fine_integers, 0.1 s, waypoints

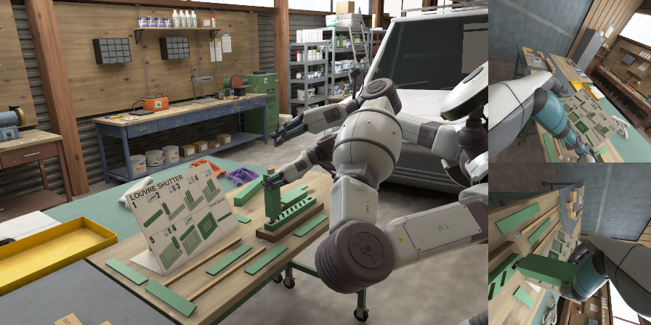R 761 -50 225, 79 -30 -53, 36 93 0, 44, tips 22 25 153, 30 89 155, 6 90 154. L 624 154 469, 69 -50 -53, -58 -81 1, 119, tips 21 13 152, 30 -130 154, 6 -130 154. Base. Camera 385 1165 708, 36 -89 -30, -93 -36 -6
76112,-5035,22489,3857,21026,-2169,4395,2194,2517,15311,2982,8936,15452,596,8968,15427,62352,15385,46858,23894,-7549,13257,11900,2138,1349,15194,2993,-12956,15361,579,-13007,15449,0,0,0

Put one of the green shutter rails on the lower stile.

76757,-5620,21885,3864,21028,-2174,2941,2354,5312,14614,2995,6963,14963,628,8029,15131,62330,15402,46867,23896,-7534,13281,11900,2134,1348,15195,2993,-12955,15362,580,-13005,15449,-12,-37,4
